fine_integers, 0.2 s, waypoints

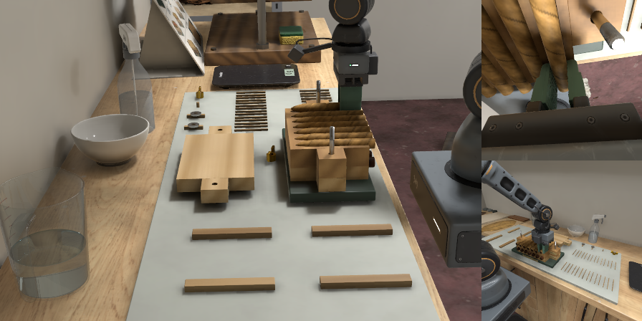R 303 -94 108, 0 0 -100, 0 -100 0, 17. Base. Camera 480 1206 557, 2 -92 -40, -100 -1 -3
30318,-9365,10771,31396,-29,-14,1689,0,0,0

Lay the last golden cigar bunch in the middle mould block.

30337,-9371,10494,31400,-38,-4,1404,5,5,4
